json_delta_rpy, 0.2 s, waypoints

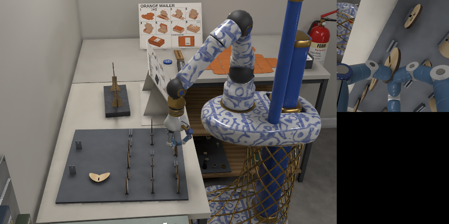R 376 289 109, 0 0 -100, 100 -4 0, 1, tips 0 -10 132, 5 5 131, -5 5 131. Base. Camera 518 1509 1030, -8 -84 -53, -100 9 1

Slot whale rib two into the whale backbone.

{"arm": {"position": {"x": -0.1, "y": 0.0, "z": 9.9}, "rotation": {"roll": -0.2, "pitch": 0.1, "yaw": 0.0}, "grip": 0.10, "thumb": {"thumb_x": 0.0, "thumb_y": 19.7, "thumb_z": -16.2}, "index": {"index_x": -20.8, "index_y": -14.7, "index_z": -24.7}, "middle": {"middle_x": 20.7, "middle_y": -14.8, "middle_z": -24.0}}}
